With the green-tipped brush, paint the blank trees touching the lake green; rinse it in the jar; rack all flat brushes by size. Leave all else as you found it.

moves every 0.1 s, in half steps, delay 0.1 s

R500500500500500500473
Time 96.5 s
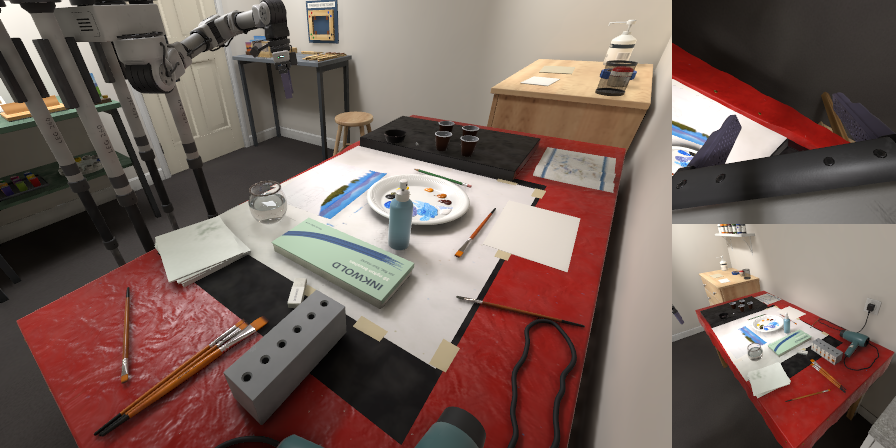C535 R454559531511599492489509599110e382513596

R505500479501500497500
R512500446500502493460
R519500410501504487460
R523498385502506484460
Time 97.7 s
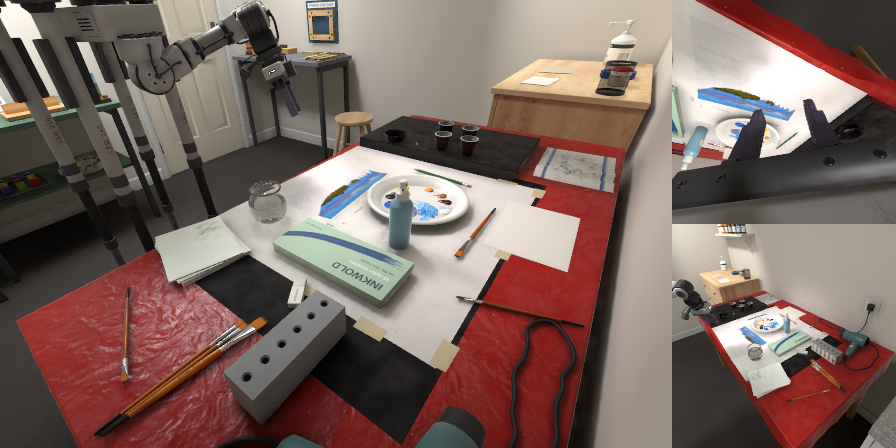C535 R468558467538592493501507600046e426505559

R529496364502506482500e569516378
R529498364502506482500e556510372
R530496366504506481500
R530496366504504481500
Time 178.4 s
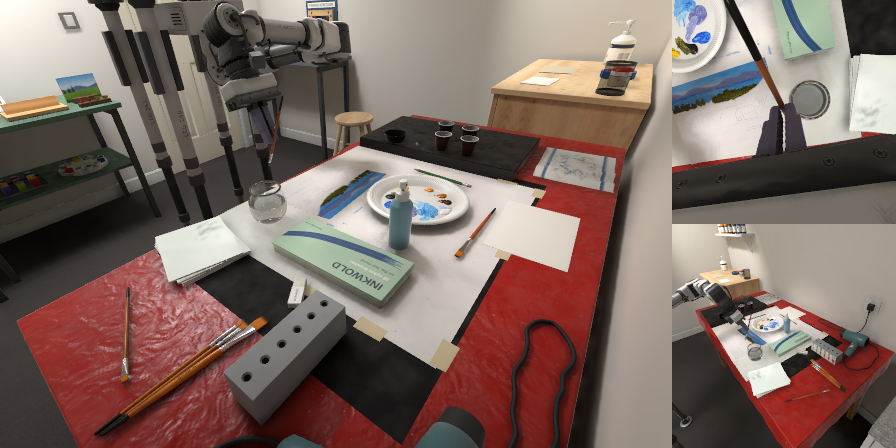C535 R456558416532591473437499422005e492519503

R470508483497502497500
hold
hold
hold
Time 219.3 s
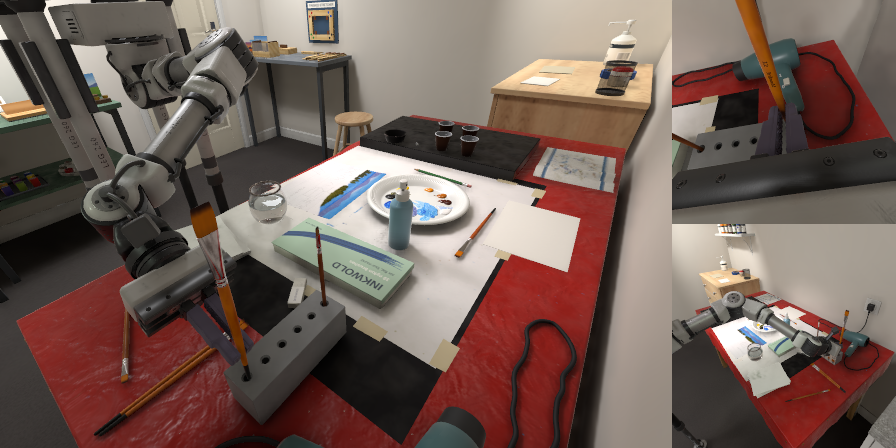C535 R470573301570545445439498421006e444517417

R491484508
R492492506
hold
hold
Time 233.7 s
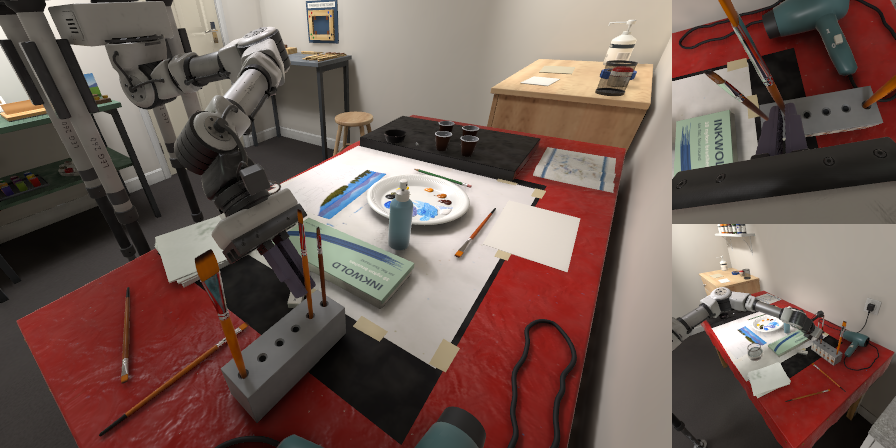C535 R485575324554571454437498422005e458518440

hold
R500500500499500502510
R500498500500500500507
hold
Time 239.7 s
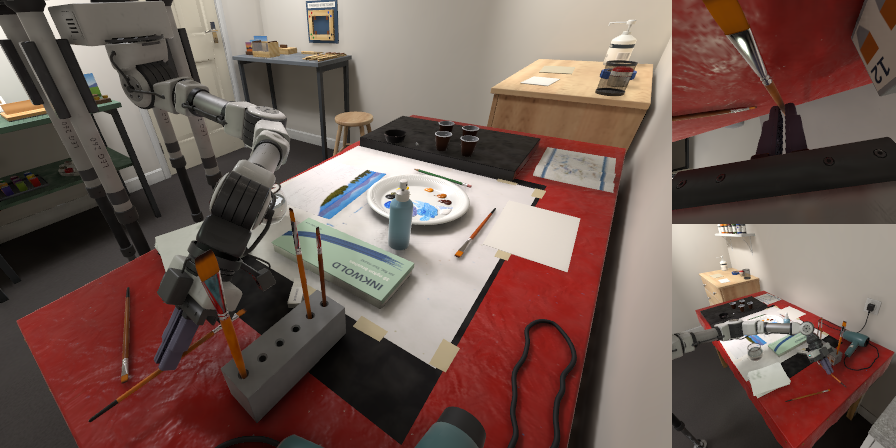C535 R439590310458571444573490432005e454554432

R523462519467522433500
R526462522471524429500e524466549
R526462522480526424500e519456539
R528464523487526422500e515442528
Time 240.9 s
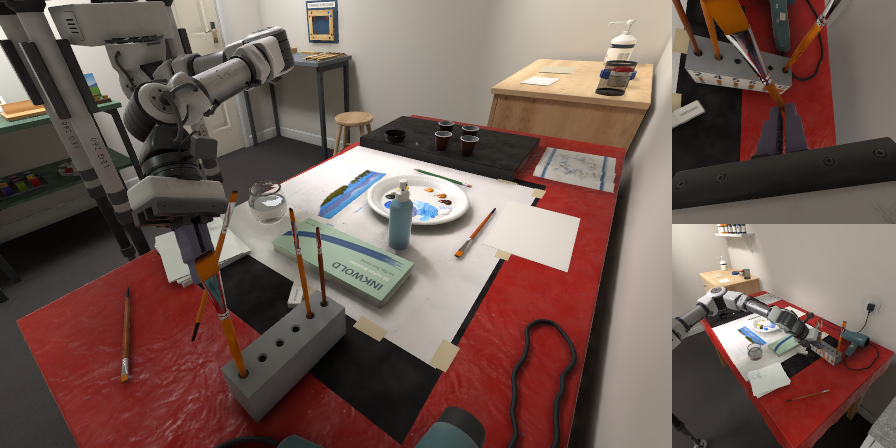C535 R455566324538572442450463422005e457511444

R519472521536516457500e479460478
R513480516527512468500e492492485
R508492509514506483500e499506492
R503496503505502494500
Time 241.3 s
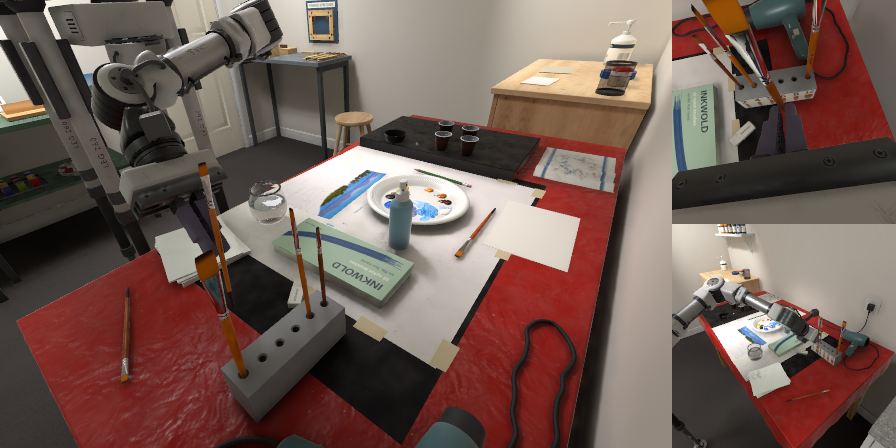C535 R459560328553571454436497423005e455506441

hold
hold
hold
hold
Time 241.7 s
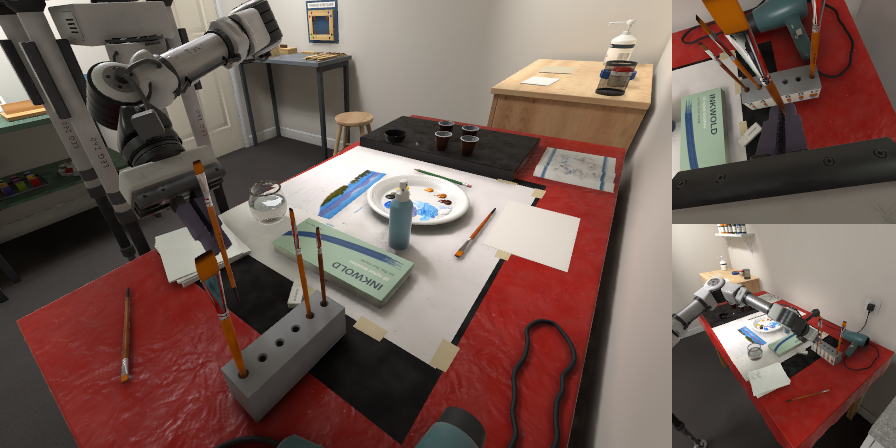C535 R459560329553571454436499423005e455506441

R517502486
R536502470
R549502457
R548498454
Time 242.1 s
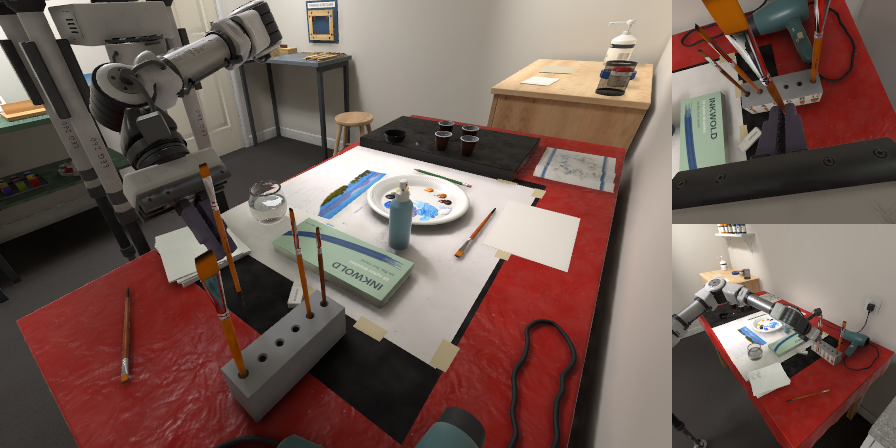C535 R462560326553571454436499423005e454507439

R549498457
R546500460
R537506468
R524510478
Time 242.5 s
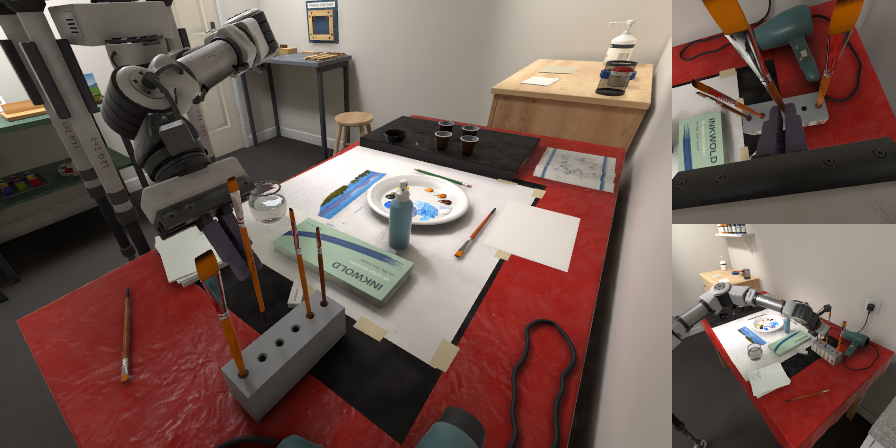C535 R472560317553572454436499423005e453511433

R512516489
R507518495
R501526498
R500530500
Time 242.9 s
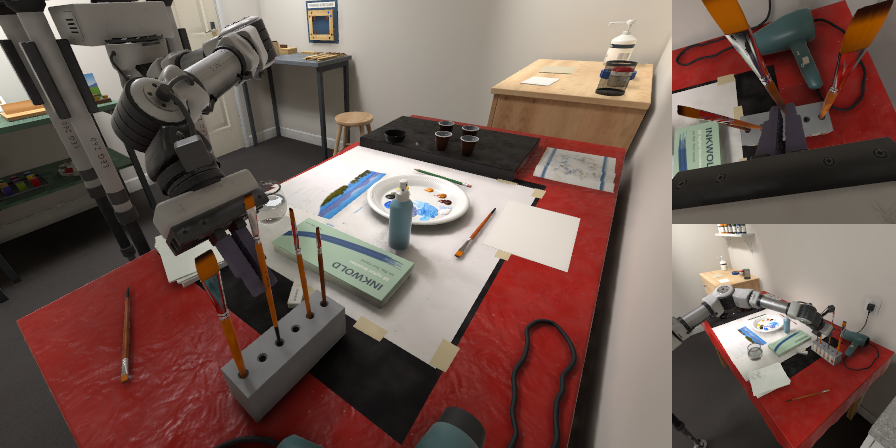C535 R476563314553571454436499423005e452513430

R499538502
R500540500
R500540500
R500534500
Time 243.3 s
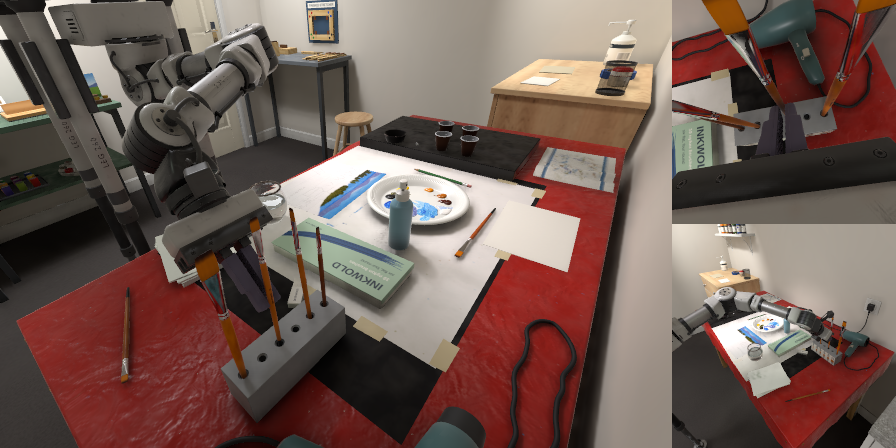C535 R476571314553571454436498423005e453517430

R499520502
R500508500
R500500500
hold
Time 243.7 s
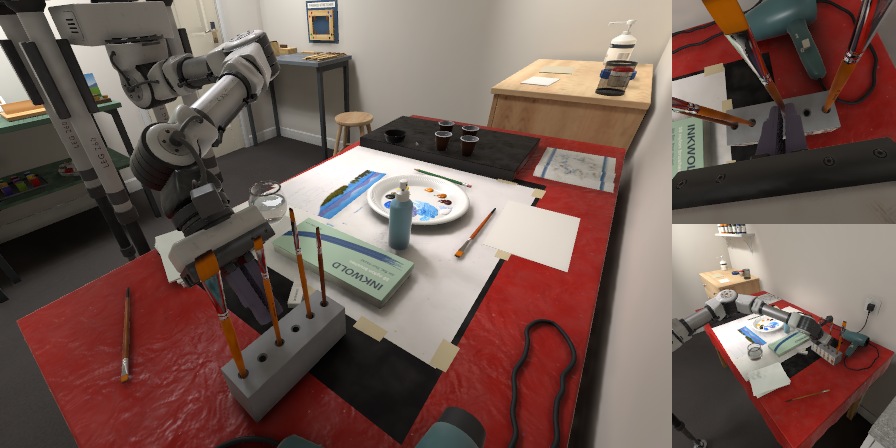C535 R476575314553571454436498423005e453519430

R500500500500500500510
R500500500500500500507
hold
hold
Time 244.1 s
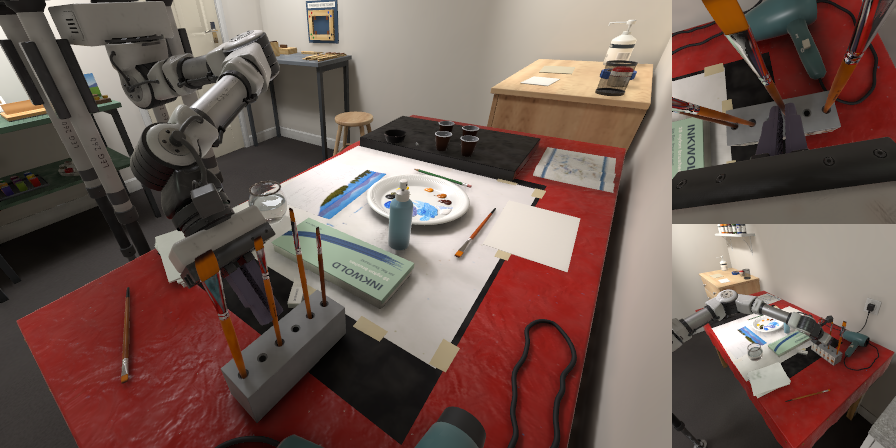C535 R476575314553571454436498423009e453519430

R496498505
R478490521
R457482539500498500505
R445474556497492503500e512476539
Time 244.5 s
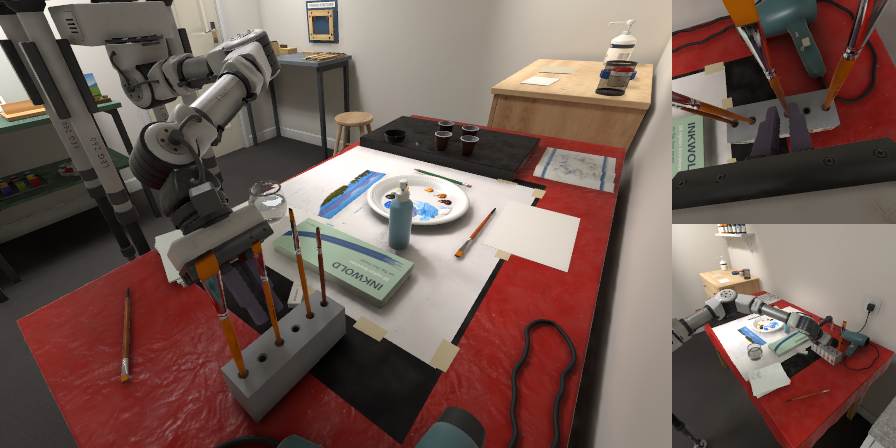C535 R473574317553571454436498423012e454516433

R450474563491480508517
R477480559483460514500
R503484552476444519522
R523490548471434523500
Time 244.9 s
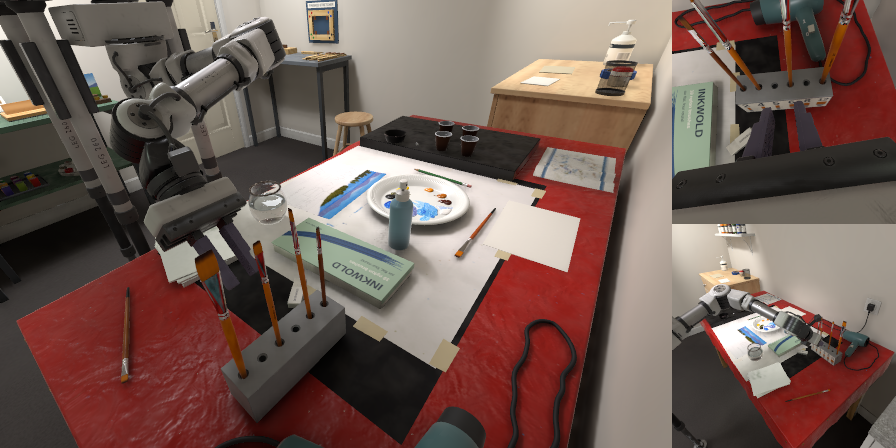C535 R465569328557571459452488413036e456514439

R528490544466430522506
R531492544465428520500
R532490542466428519500
R532490542465428517500
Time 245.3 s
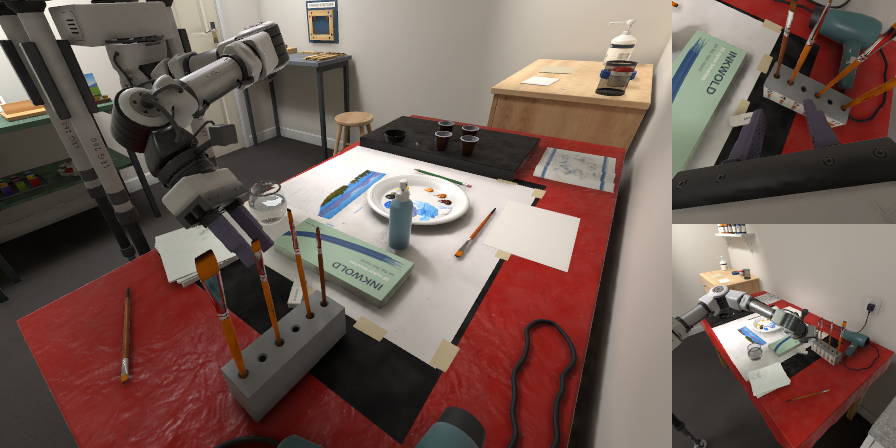C535 R470567336563572469494465407046e457516441

R529490543463430516500
R528490544463430513500e508524509
R529490543463428511500
R529492543462428508500
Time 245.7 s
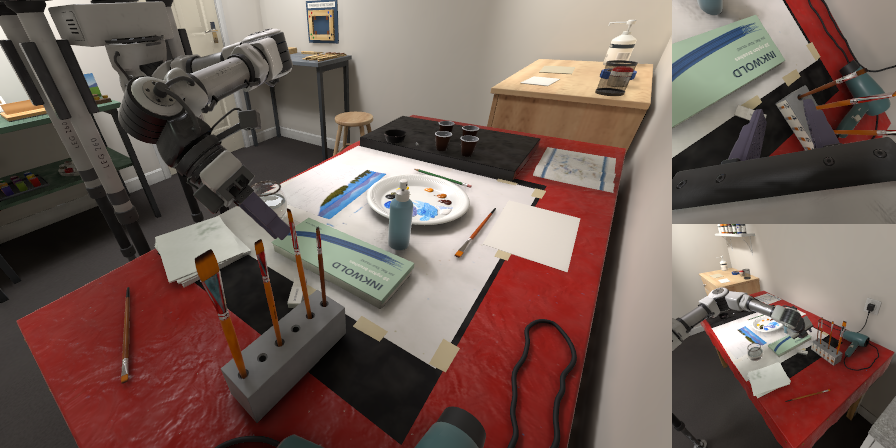C535 R477565347566573485547443432046e459521443

R529492543464428506500
R528492544462428505500e504508508
R527490543461428504500e501486508
R528490544463428501500e497462510
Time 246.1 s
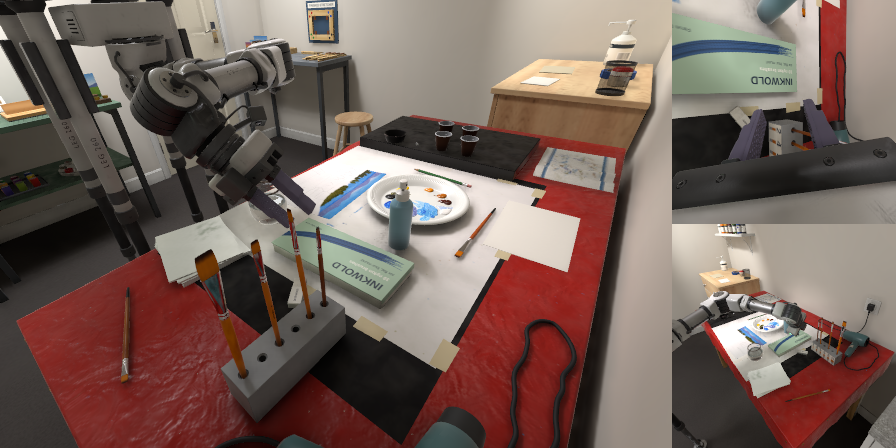C535 R483563355567574499573434481046e460522445

R528490544464428499500e494452511
R527492543463428498500e494458511
R527490543463428495500e494464511
R527490543462428492500e498482509
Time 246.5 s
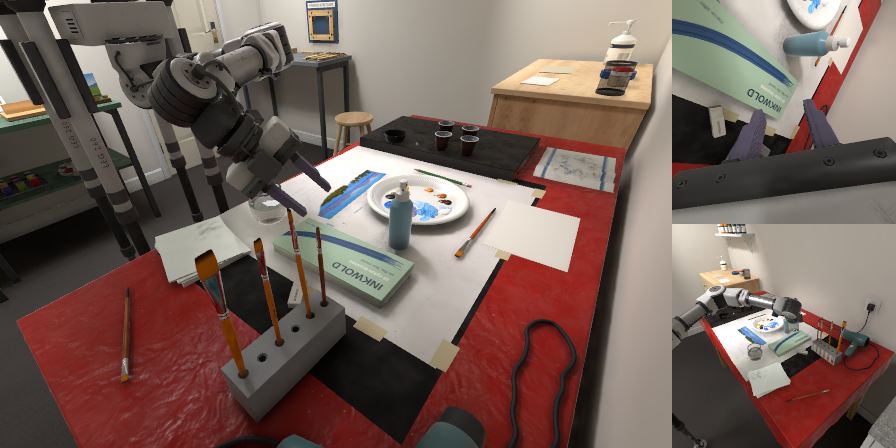C535 R488562364565575513568435535046e459513447

R527490543464428491500e497478510
R527492543464428491500e498482509
R527490543465428489500
R524492543466428487500e498486506
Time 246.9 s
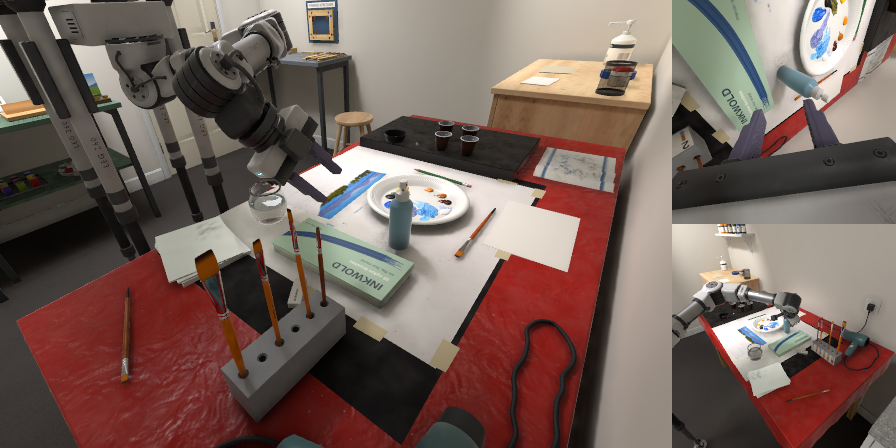C535 R493560372561576524540445573046e458510448

R525492542469428484500e496484507
R525488542468428482500
R525490542468428482500
R525492542470426480500e496486507
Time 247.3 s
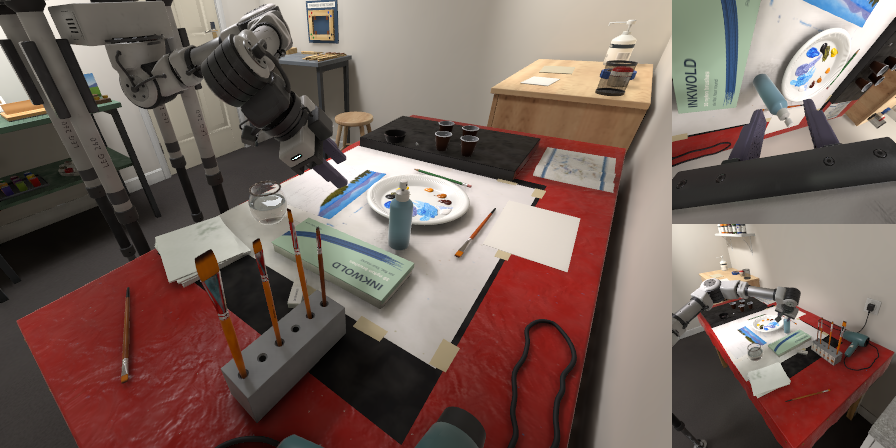C535 R498558381554577535492463593046e458509450

R524490540471428479500e495480503
R522488539474432478500
R522492536477438481500
R518496528482448485500
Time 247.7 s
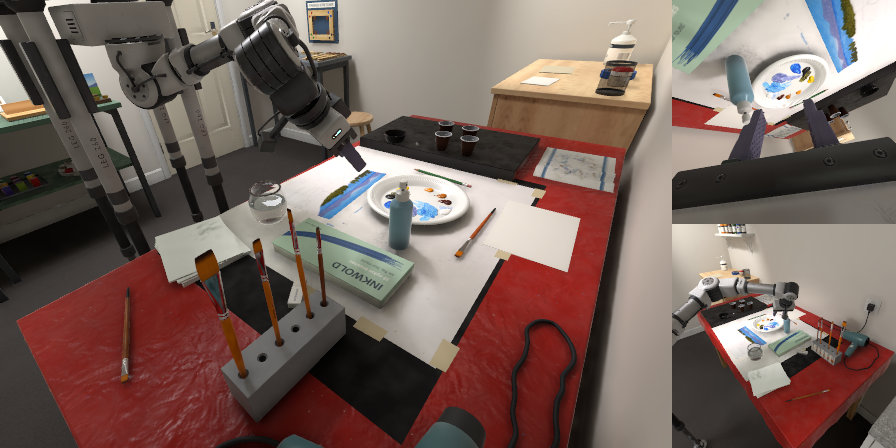C535 R503556389545578544443487581046e458507451

R512496520487462487500e499496502
R504496511492480494500e498492499
R502498504e499494502
hold
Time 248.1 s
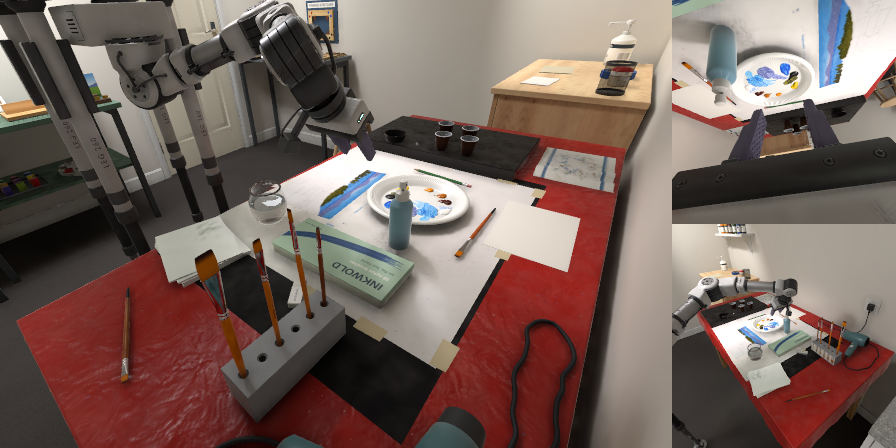C535 R505555394538579548422500563046e458506452

hold
hold
hold
B503502500
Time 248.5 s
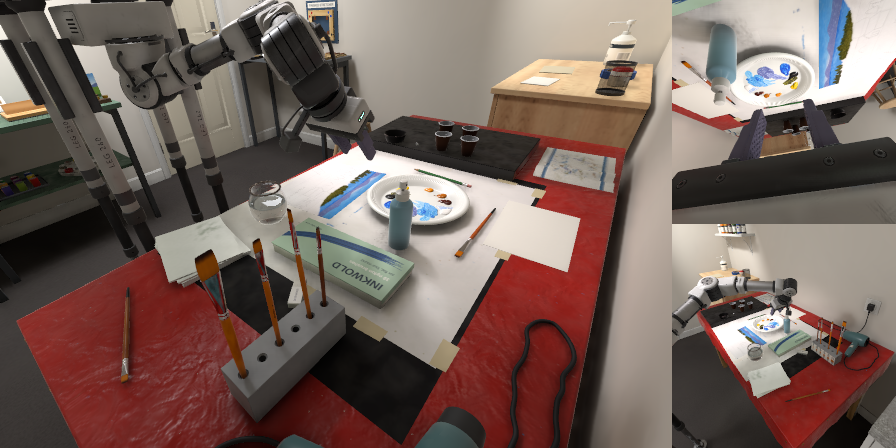C535 R506555394538579548422500562046e458506452

B511506500
B522513500
B535519501
B545525501
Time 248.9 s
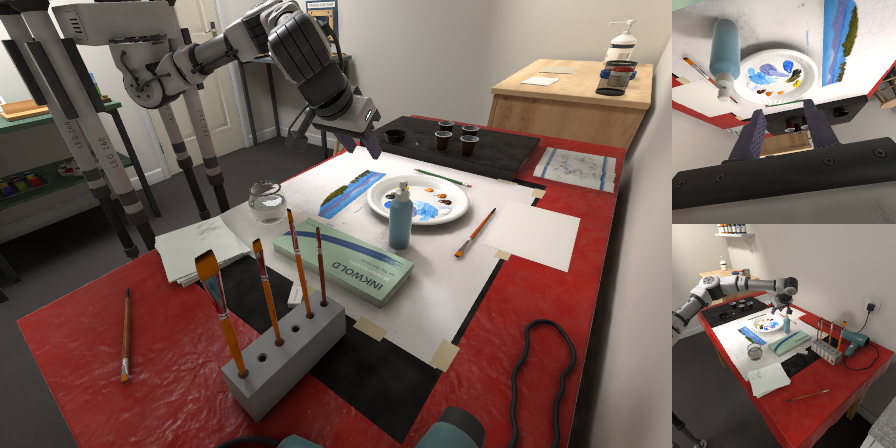C535 R510554393538579548422500563046e463506452

B552529501
B556532500
B558533501
B557532501
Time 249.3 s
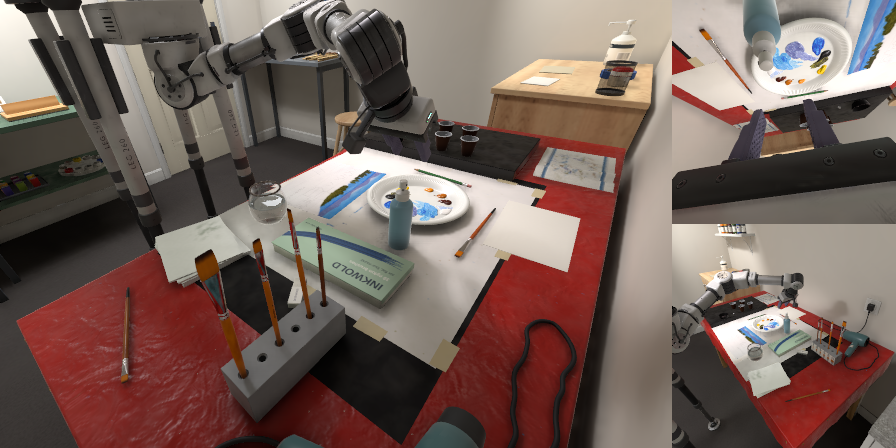C535 R536555389538579548422500562046e492506447

B553529501
B546525500
B536520500
B524514500
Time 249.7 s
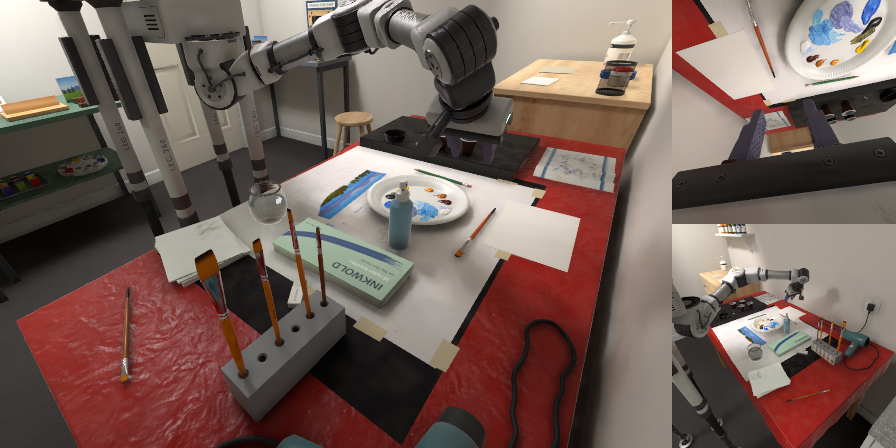C535 R558555385538579548422500562046e510506444

B512507500
R497496500
hold
hold
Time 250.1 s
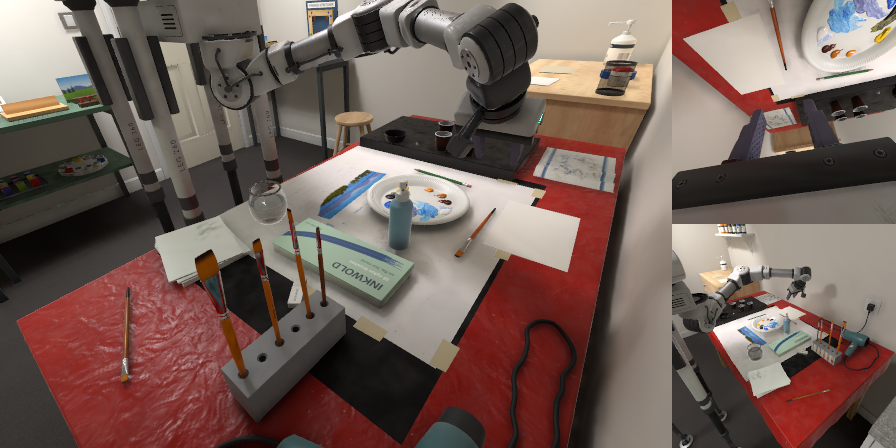C535 R565555384538579548422500562046e517506442

hold
hold
hold
R500532500
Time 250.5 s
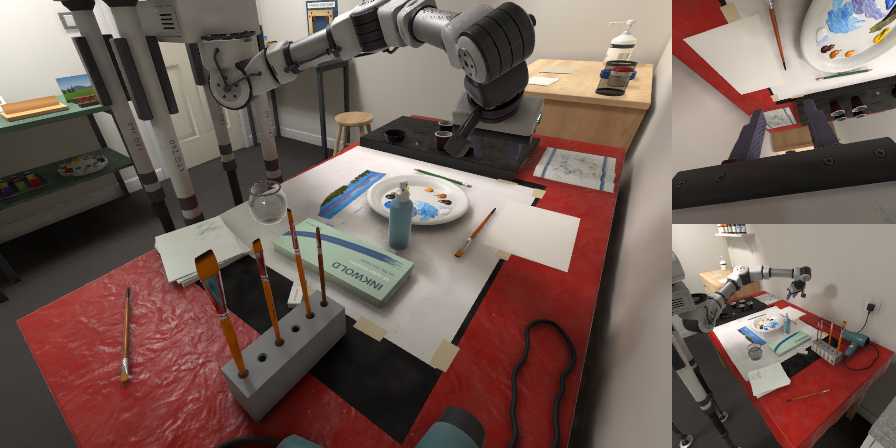C535 R565555384538579548422500562046e517506442

R498566499
R498594499e506524492
R498596499e505522491
R500582500
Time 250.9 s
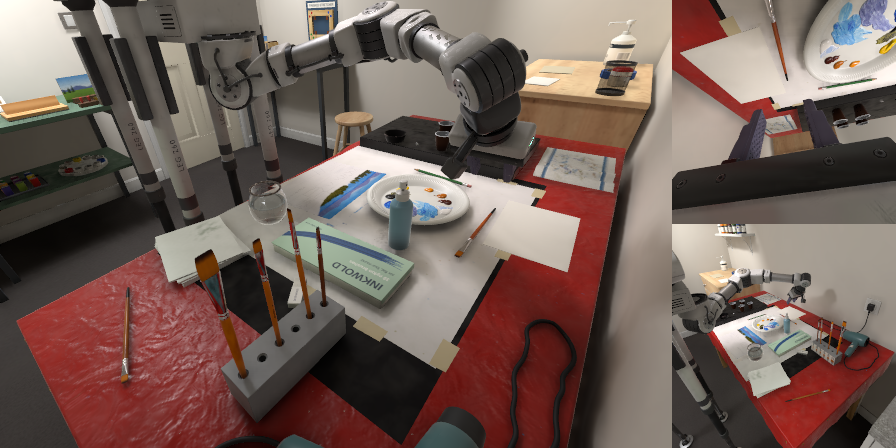C535 R565569383538579548422500562046e519511441

R500564500500500500500
R498536499
R498512499
hold
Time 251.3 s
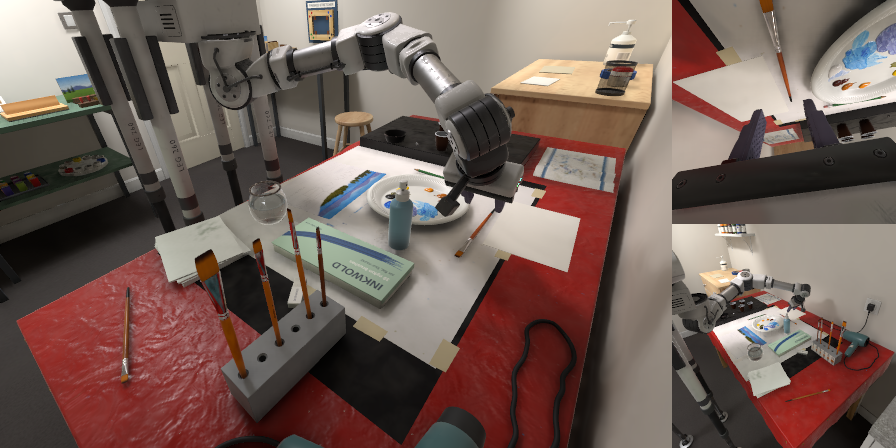C535 R565579383538579548422500562046e519515440

hold
R511526517500500500489
R520552535500502500478
R527568546
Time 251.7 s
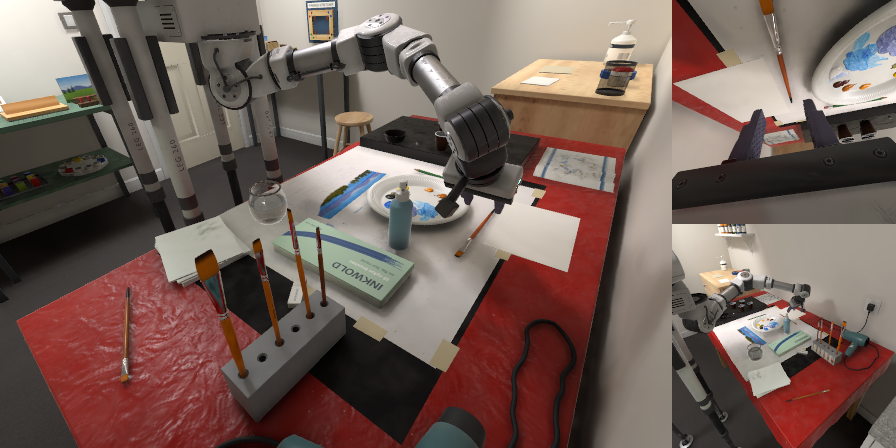C535 R565581384538579548422500562046e520516441

R528562542500502500474
R521552534
R515542523
R508534512
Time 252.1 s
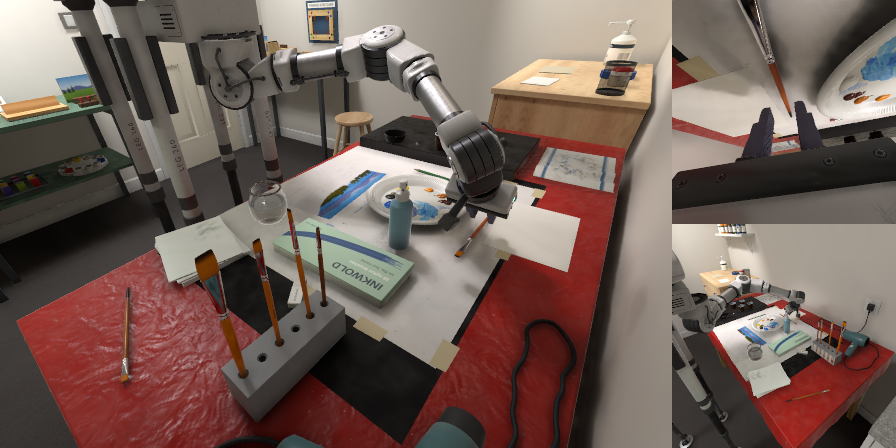C535 R571593393539579548422500563020e522521447

R506530508
R505518504
hold
R500502500
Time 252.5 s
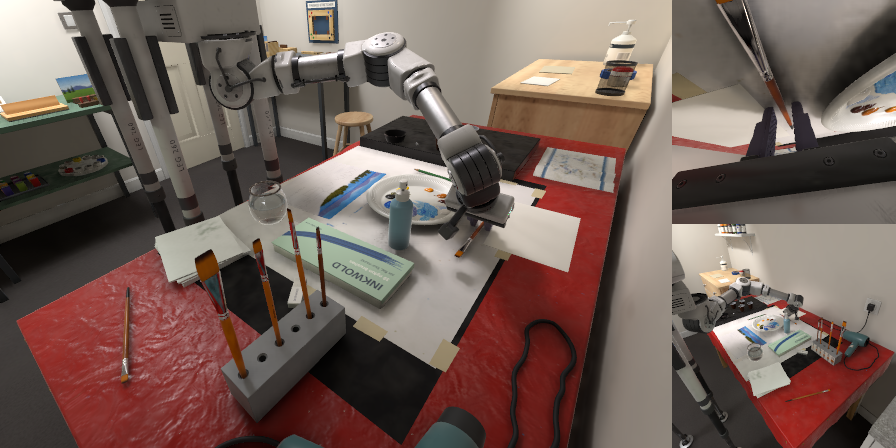C535 R572599395539579548422500563020e522524448

R500502500500500500481
hold
hold
hold
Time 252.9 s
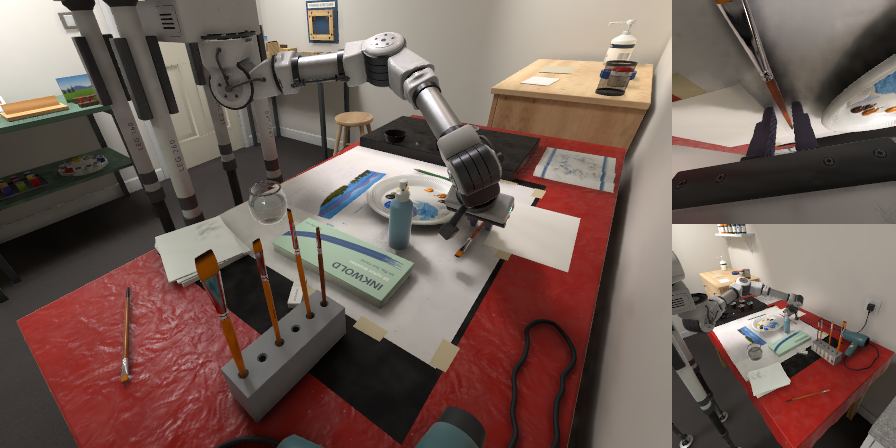C535 R572599395539579548422500563019e522524448

hold
hold
hold
hold
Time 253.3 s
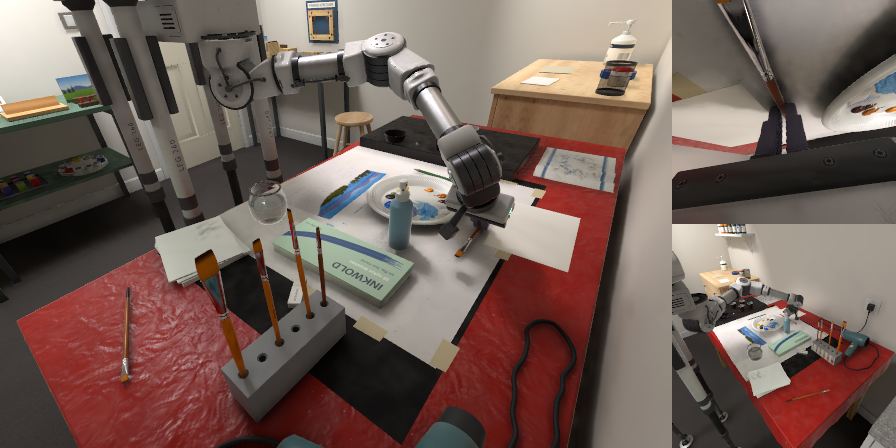C535 R572599395539579548422500563007e522524448

R500480500
R497456500
R491434498502504501500
R480424493503508503500
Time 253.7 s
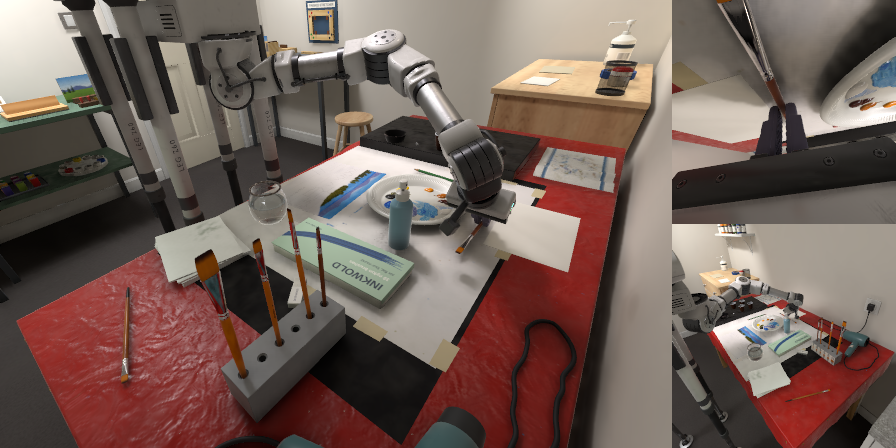C535 R572594395539579548423500563007e522520449

R459412484506516505500
R441402477509522508500
R427394472511528509500
R421392470512532510500
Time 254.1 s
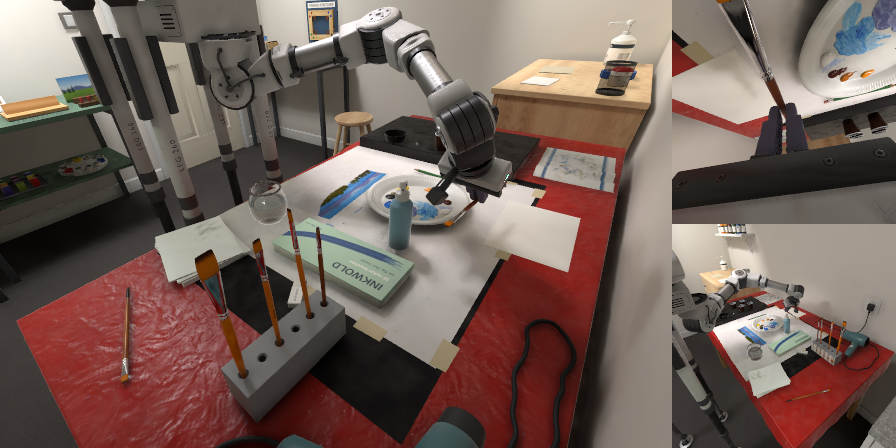C535 R564578392542578547430495571007e520511450

R414394469515538513500
R406400468520546514500
R399410468526556516500
R394418468530564517500
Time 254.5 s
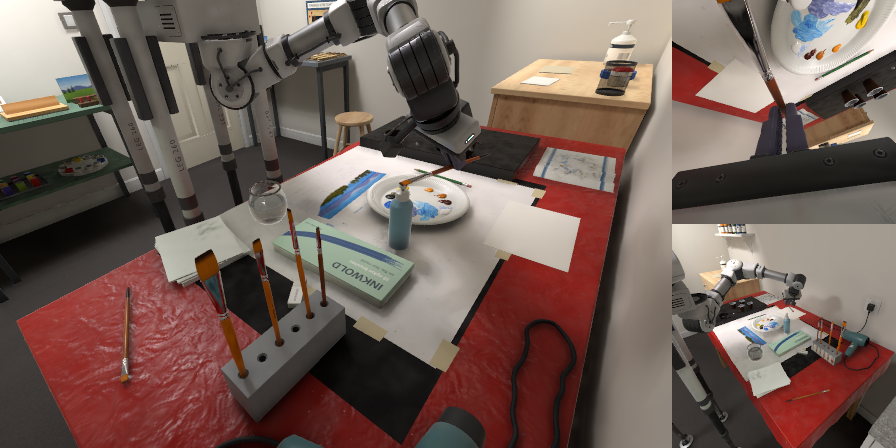C535 R547557386547577543452482586007e515497450

R392430467531570519500
R394442468534572518500
R398454469537574518500e480474478
R404464469538574514500e485486474
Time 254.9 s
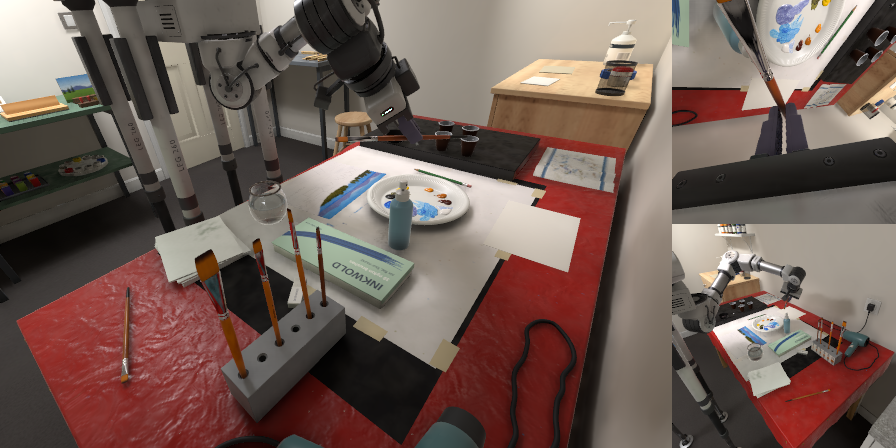C535 R525542379557575534499459591007e509487447

R411472469539574512500e488492471
R414476469539572509500e489496467
R418480467539572509500e488498464
R423486467542572506500e488498461
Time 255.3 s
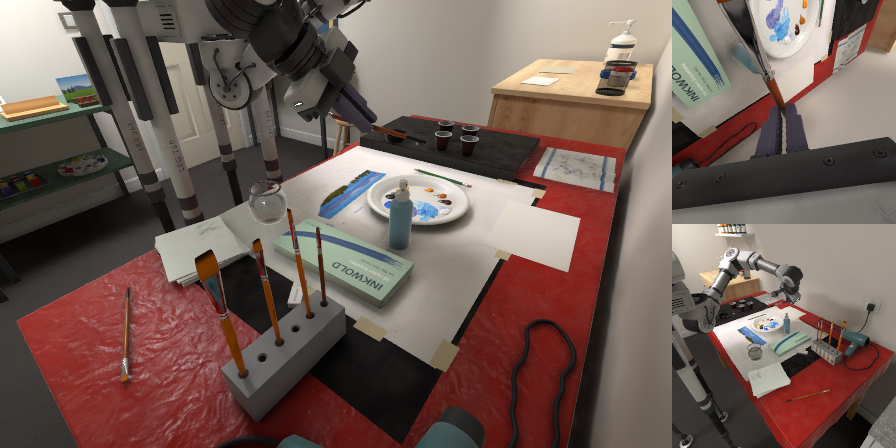C535 R504535372566572521550437560007e505484439

R429490466543572505500e485496462
R430494465543572502500e485498462
R433498465543572502500e485500462
R436502462543572499500e485502462
